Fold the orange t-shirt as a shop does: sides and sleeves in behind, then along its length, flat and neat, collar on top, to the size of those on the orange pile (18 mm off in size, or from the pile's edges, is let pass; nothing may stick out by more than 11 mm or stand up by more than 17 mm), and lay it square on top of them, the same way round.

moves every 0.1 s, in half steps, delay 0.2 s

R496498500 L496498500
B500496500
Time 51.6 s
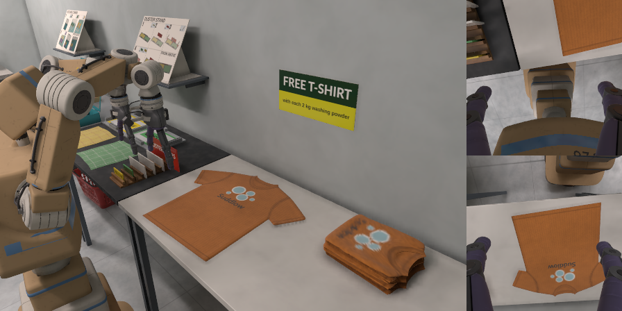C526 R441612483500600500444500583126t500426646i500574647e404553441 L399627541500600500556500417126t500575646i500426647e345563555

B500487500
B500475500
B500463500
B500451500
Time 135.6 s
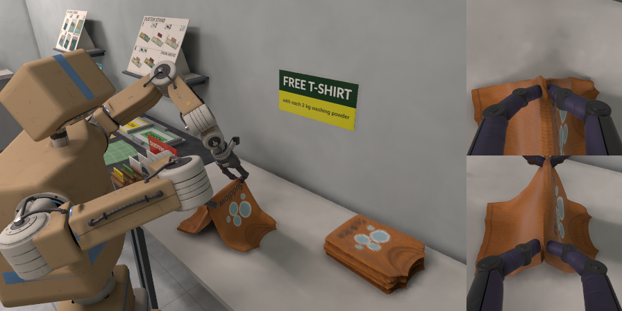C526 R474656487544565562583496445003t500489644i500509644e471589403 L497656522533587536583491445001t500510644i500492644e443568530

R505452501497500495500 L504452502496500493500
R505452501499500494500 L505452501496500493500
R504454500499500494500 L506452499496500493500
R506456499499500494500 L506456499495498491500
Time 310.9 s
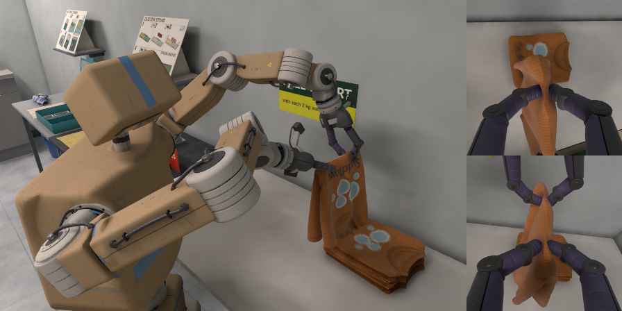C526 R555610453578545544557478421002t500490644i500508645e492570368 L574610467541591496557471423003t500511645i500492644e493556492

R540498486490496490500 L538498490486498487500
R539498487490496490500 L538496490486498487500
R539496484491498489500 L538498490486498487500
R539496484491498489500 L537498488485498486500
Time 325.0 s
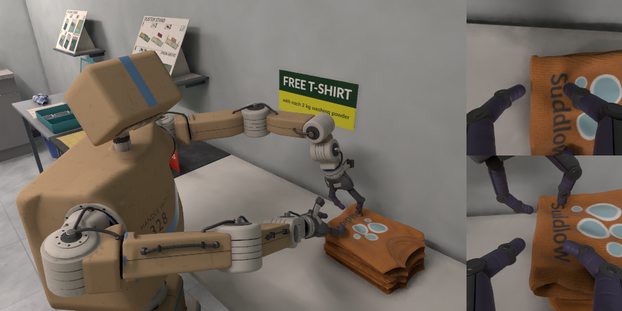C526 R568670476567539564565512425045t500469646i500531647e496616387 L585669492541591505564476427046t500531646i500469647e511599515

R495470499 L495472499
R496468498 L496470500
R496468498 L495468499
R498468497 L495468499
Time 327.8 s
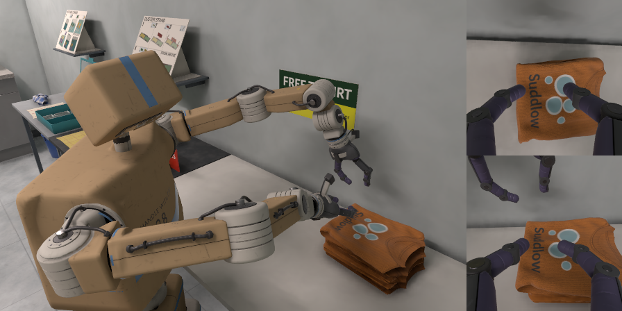C526 R570646462567541562565508424036t500473646i500525646e500595371 L588643489544590502563471428046t500531646i500469647e509585510

R499516443
R501518446499500498500
R503522450499500498500
R504522451498500497500
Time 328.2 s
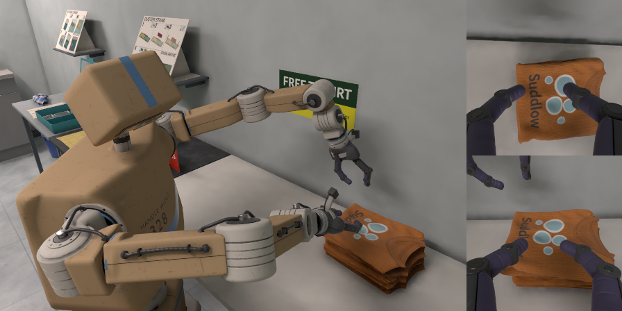C526 R570650450567541562565506425038t500472646i500527647e500596362 L588643489544590502563471428046t500531646i500469647e509585511

R505524453496500498500
R508526458496500498500
R509528460
R508530463498500497500
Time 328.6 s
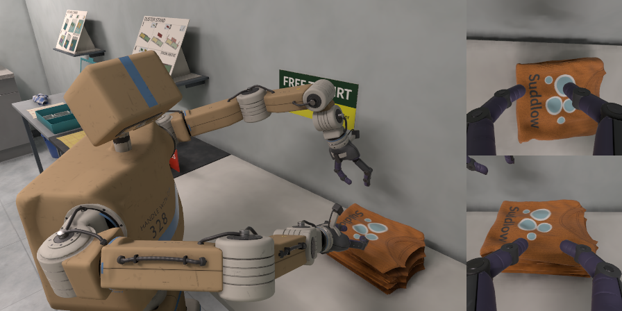C526 R572655440568541561565504424038t500472646i500527647e499598354 L588643489544590502563471428046t500531646i500469647e509585511

R508534465498500497500
R508534470498500497500
R507534473
R503530482499500498500
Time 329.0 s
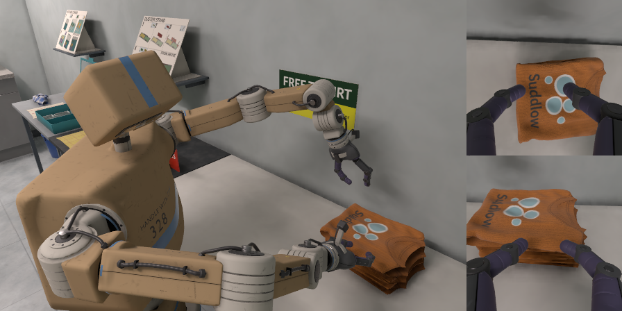C526 R574663433569541560566501425038t500472646i500527647e499603351 L588643489544590502563471428046t500531646i500469647e509585511

R502528487
R501524495
R503520498
R504516500
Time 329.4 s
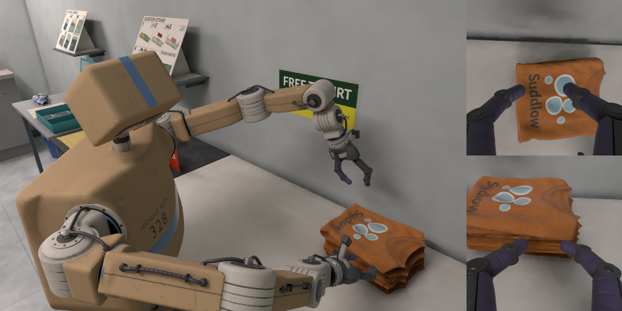C526 R576670429569541560566500425038t500472646i500527647e498608350 L588643489544590502563471428046t500531646i500469647e509585511

R503514501
R503510501
R501506502
hold
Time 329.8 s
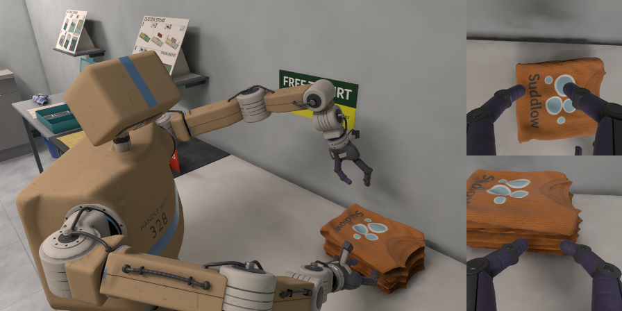C526 R577674429569541560566500425038t500472646i500527647e498612351 L588643489544590502563471428046t500531646i500469647e509585511

hold
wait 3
R498496501
hold
hold
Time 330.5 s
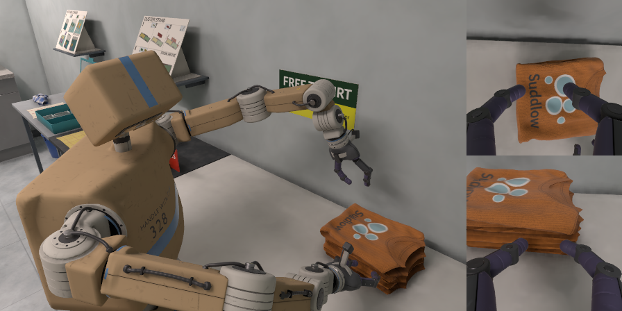C526 R577674430569540560566500424038t500472646i500527647e498613352 L588643489544590502563471428046t500531646i500469647e509585511

hold
R501496502
R506496506
R508498509
R508498509
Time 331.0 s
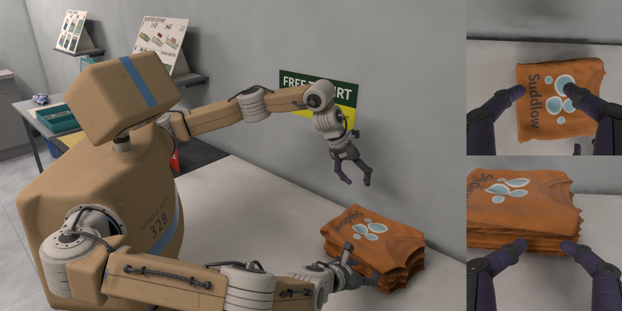C526 R578674430569540560566500425038t500472646i500527647e498613353 L588643489544590502563471428046t500531646i500469647e509585511

R508496509
R508496507
R507496505
R506496506
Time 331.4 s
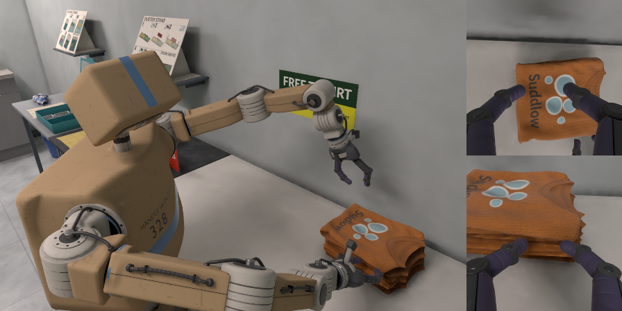C526 R580674432569540560566500424038t500472646i500527647e499614356 L588643489544590502563471428046t500531646i500469647e509585511

R506496506
R506496506
R506498506
R506498506
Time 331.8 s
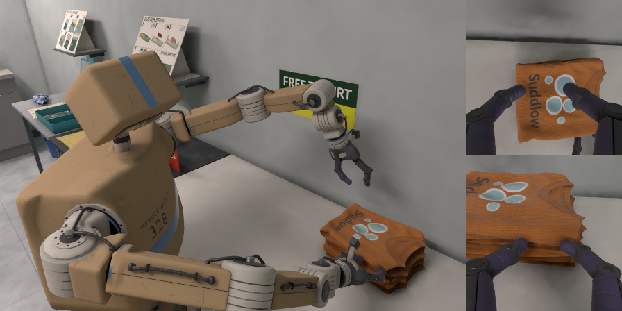C526 R582674434569541560566500424038t500472646i500527647e499615358 L588643489544590502563471428046t500531646i500469647e509585511

R505496504
R504494502
R501496502
R501496502
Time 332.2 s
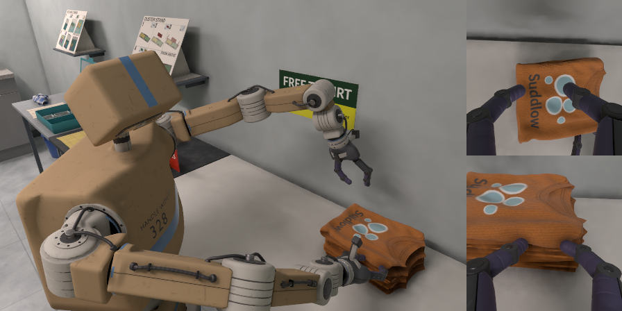C526 R584674435569540560566500425038t500472646i500527647e499616360 L588643489544590502563471428046t500531646i500469647e509585511

hold
hold
R496498498
hold
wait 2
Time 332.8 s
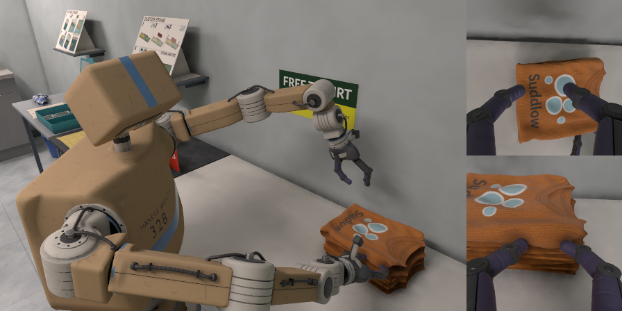C526 R585674435569540560566500424038t500472646i500527647e499616362 L588643489544590502563471428046t500531646i500469647e509585511

R497496499
R498496501
R501496502
R501496502
R501496502
R499496503
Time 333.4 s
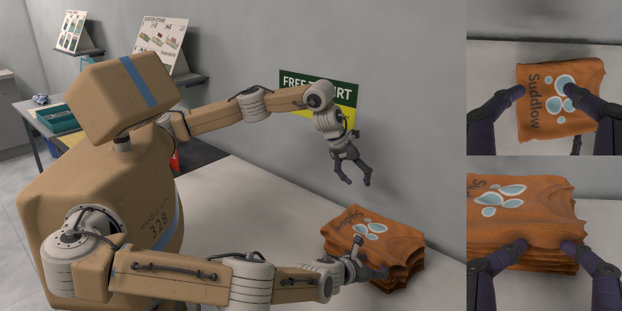C526 R585674436569540560566500424038t500472646i500527647e499616362 L588643489544590502563471428046t500531646i500469647e509585511

R499496503
R501496502
R501496502
hold
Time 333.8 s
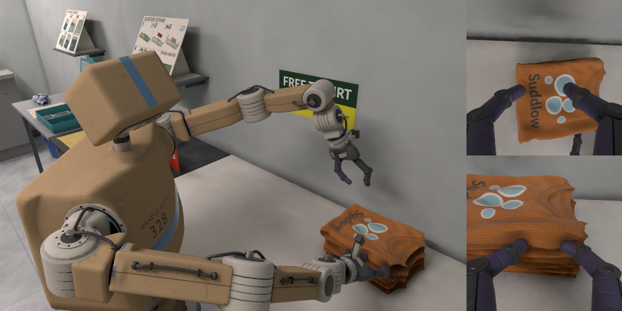C526 R586674436569541560566500424038t500472646i500527647e499617363 L588643489544590502563471428046t500531646i500469647e509585511

R500496500
R500496500
hold
hold
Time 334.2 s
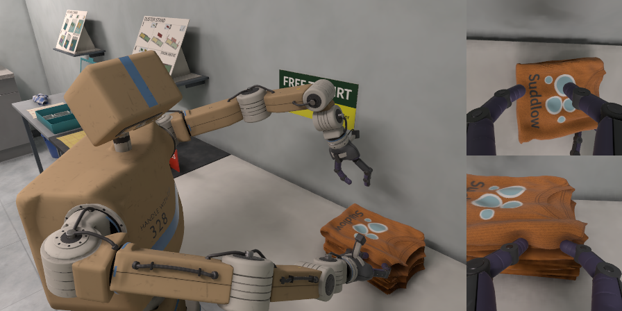C526 R587674437569541560566500424038t500472646i500527647e499617364 L588643489544590502563471428046t500531646i500469647e509585511

R497496499
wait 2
R495496499
R494496497
R493496495
R493496495
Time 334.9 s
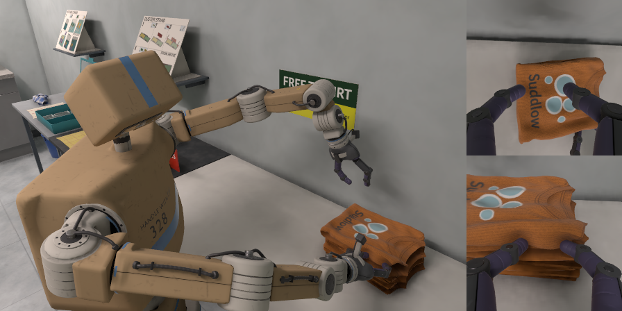C526 R587674437569541560566500424038t500472646i500527647e499617365 L588643489544590502563471428046t500531646i500469647e509585511

R492496493
R492496493
R489496493
R489498493
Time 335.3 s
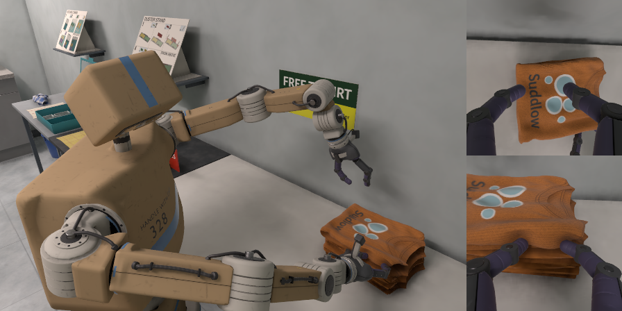C526 R586674436569540560565500424038t500472646i500527647e499617363 L588643489544590502563471428046t500531646i500469647e509585511

R489498493
R489496493
R488496491
R486496492
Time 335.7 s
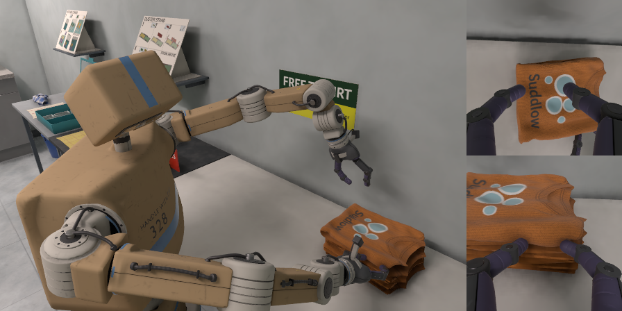C526 R584674435569541560565500424038t500472646i500527647e499616361 L588643489544590502563471428046t500531646i500469647e509585511

R487496489
R485496490
R485496490
R485496490
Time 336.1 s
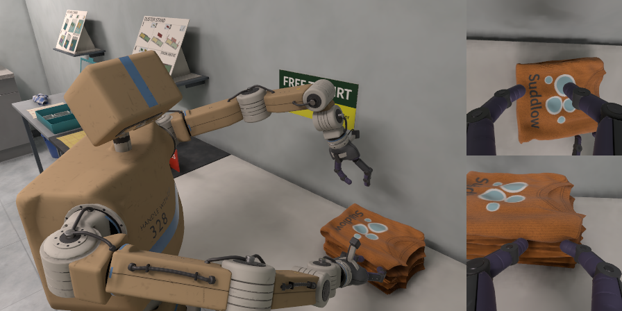C526 R582674433569540560565500424038t500472646i500527647e499615358 L588643489544590502563471428046t500531646i500469647e509585511

R485496490
R485494490
R485494490
R486496492
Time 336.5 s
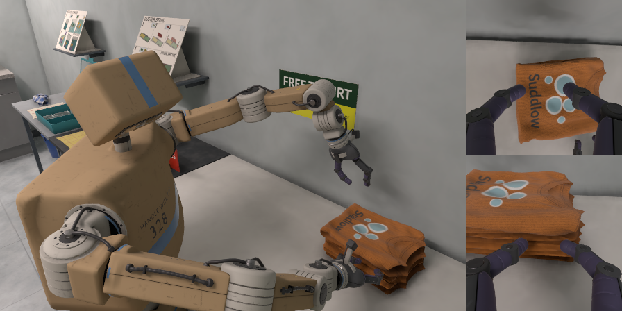C526 R580674431569540560565500424038t500472646i500527647e499613355 L588643489544590502563471428046t500531646i500469647e509585511

R490496494
hold
hold
hold
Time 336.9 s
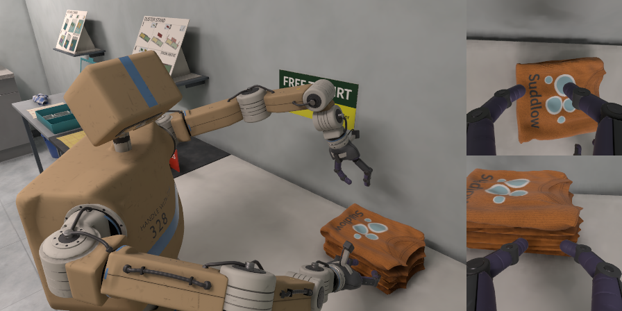C526 R577674430569540560565500424038t500472646i500527647e498612352 L588643489544590502563471428046t500531646i500469647e509585511

L489498502494494501500t500512500i500488500e499498503
L484498505489486502500t500524500i500476500e496492514
L482498508485482502500t500534500i500466500e498494520
L480500509486482504500t500531500i500467499e494496522
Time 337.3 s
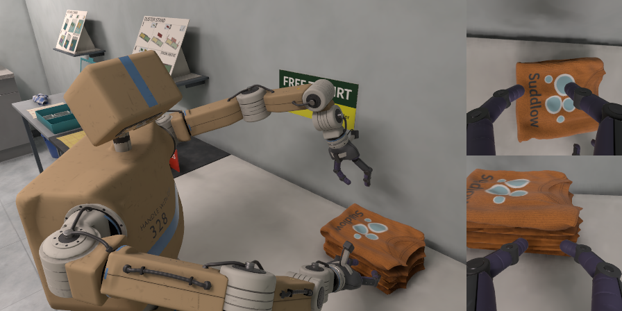C526 R577674430569540560566500424038t500472646i500527647e498612352 L587643489544590501565469430056t500537646i500465647e509585511

L481502507486482504500t500519500i500477499e495496519
R497498499 L481502507486482504500i500488499e495496519
L482502508484480505500t500506499e496498516
L482502508484480505500t500504499e496498516
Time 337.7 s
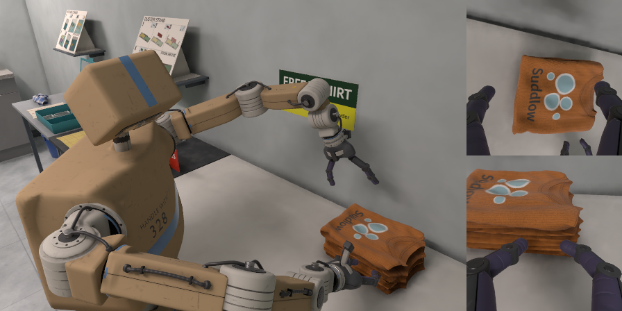C526 R577674430569540560566500424038t500472646i500527647e498612352 L584644491542591497574464443126t500571647i500428647e508583517

L482502506484480505500t500502499e496498516
L481504507484480505500t500499500e497498515
L481504504484478505500e496498514
L482506506485478506500e495500512
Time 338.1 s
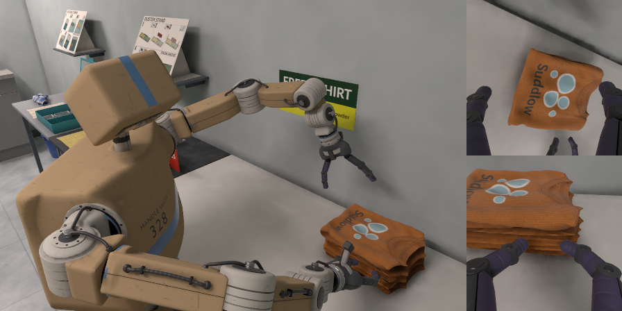C526 R577674430569540560566500424038t500472646i500527647e498612352 L581645492540591493582461459126t500575646i500426647e506582523

L482506506485478506500e495498512
L482506506485478506500e495500512
L483506503483476507500e497504511
L485508502483476507500
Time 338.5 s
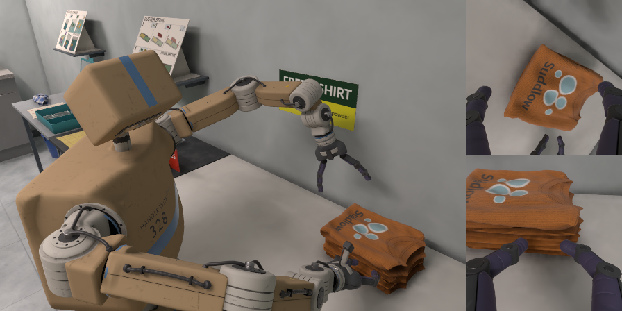C526 R577674430569541560566500424038t500472646i500527647e498612352 L578647493538592489589461477126t500574646i500426647e505581527

L485508502485476506500
L485510502486476508500
L487508501484476509500
L487510498483474510500
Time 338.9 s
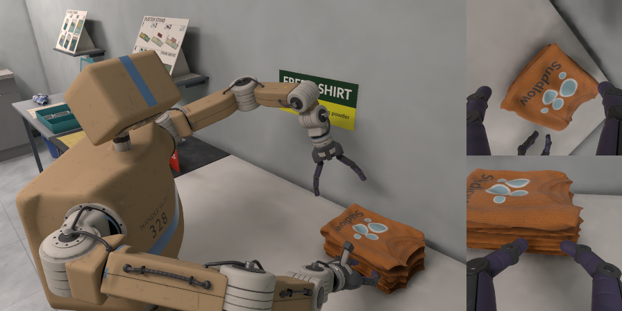C526 R577674430569541560566500424038t500472646i500527647e498612352 L575649494536592486593464498126t500574646i500426647e504583531

L486512499483472510500
L486514499483470510500
L486514499481468511500e500510507
L486518499482468513500e500510504
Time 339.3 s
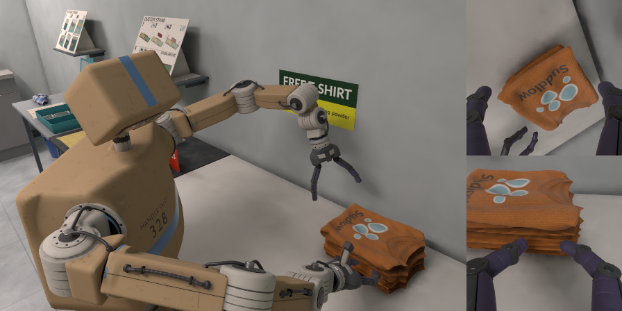C526 R577674430569541560566500424038t500472646i500527647e498612352 L573652494532593481594472520126t500574646i500426647e504586534

L487516498482468513500e502514503
L487518498484470512500
L487520498484472512500
L489520497485474511500
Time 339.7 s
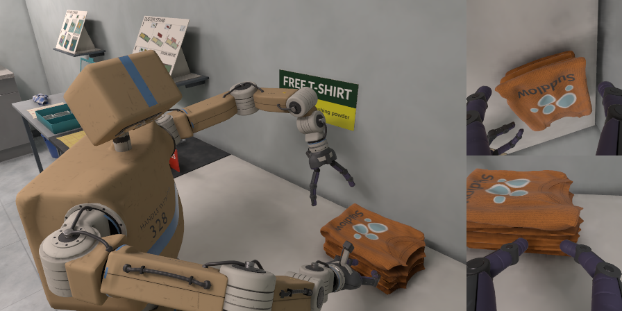C526 R577674430569540560566500424038t500472646i500527647e498612352 L571656494529593476588484545126t500574646i500426647e503588536

L491518496487478510500
L492518498491482508500
L492518498492486507500
L492516498496490505500
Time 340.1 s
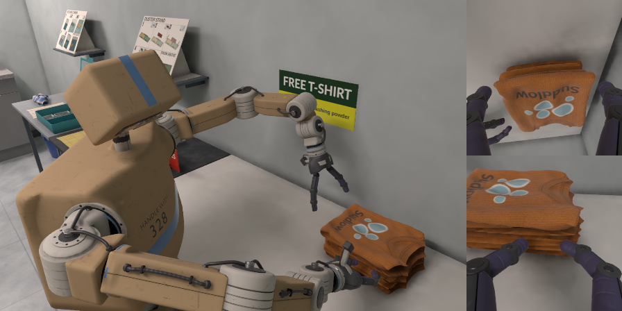C526 R577674430569541560566500424038t500472646i500527647e498612352 L569661494526592472579496561126t500574646i500426647e503592539

L494516497
L495516496
L497516495500500500500
L498516497
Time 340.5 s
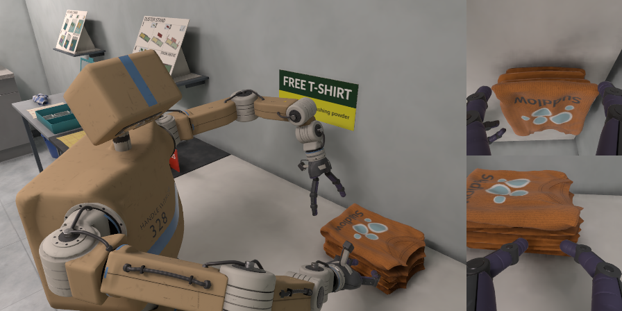C526 R577674430569541560566500424038t500472646i500527647e498612352 L569665494526592471575500566126t500574646i500426647e503595539

L498514497
L498514497
L499514494
L499514494
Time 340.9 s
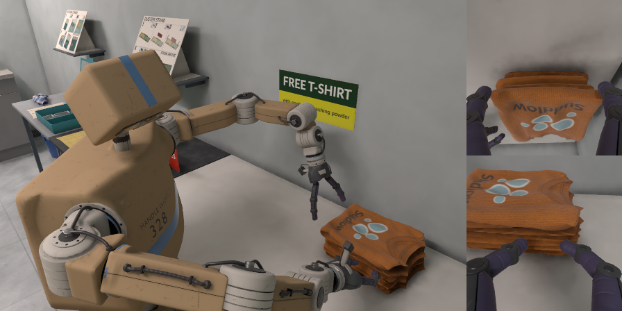C526 R577674430569541560566500424038t500472646i500527647e498612352 L569669493525592471575500566126t500574646i500426647e503597539

L500512496
L500512496
hold
hold
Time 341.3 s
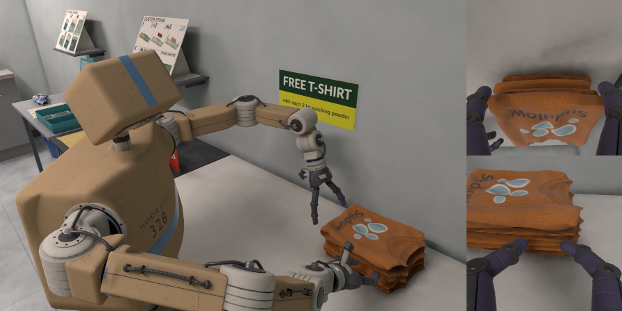C526 R577674430569541560566500424038t500472646i500527647e498612352 L569672492525592471575500566126t500574646i500426647e504599538

hold
L501496495
L505496493
L506496490
L507496489
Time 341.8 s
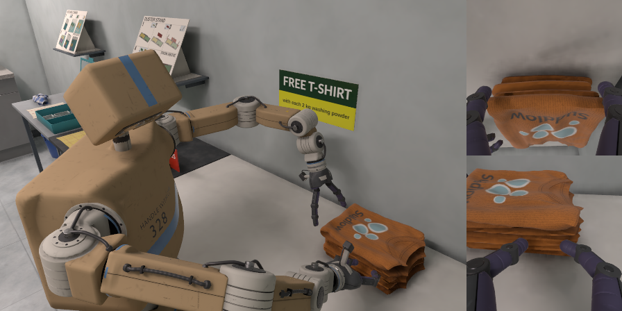C526 R577674430569541560566500424038t500472646i500527647e498612352 L570673492525592471575500566126t500574646i500426647e504600537

L507496489
L506496490
L506496490
L503496489
